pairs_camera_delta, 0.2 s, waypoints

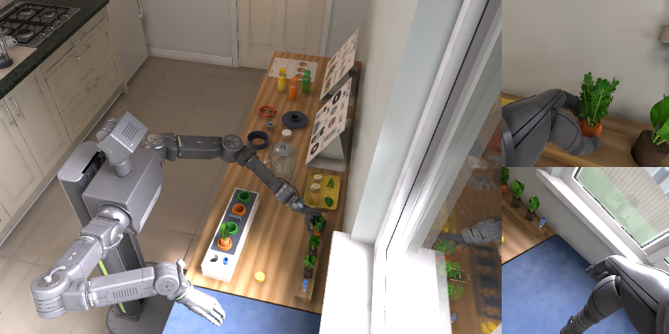R -133 432 1250, 0 70 71, 97 17 -17, 81, tips 13 -10 103, 18 89 104, 3 90 105, -11 90 102, -24 88 86. L 264 256 1683, 20 98 3, -96 20 -20, 32, tips 13 -17 104, 20 -62 105, 5 -62 105, -8 -34 56, -18 -33 50. Base. Camera 2306, 0 -70 -71

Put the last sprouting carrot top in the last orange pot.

R: position x=+0 y=+0 z=+0 rotation rx=-0.1 ry=+0.0 rz=+0.0 | L: position x=+0 y=+3 z=+0 rotation rx=+0.0 ry=+0.0 rz=-0.1 grip=-7 thumb thumb_x=+0 thumb_y=-4 thumb_z=+0 index index_x=+0 index_y=+4 index_z=+0 middle middle_x=+0 middle_y=+5 middle_z=+0 ring ring_x=+0 ring_y=+0 ring_z=+0 little little_x=+0 little_y=+0 little_z=+0 | base forward=+0 left=+0 turn_left=+0.0
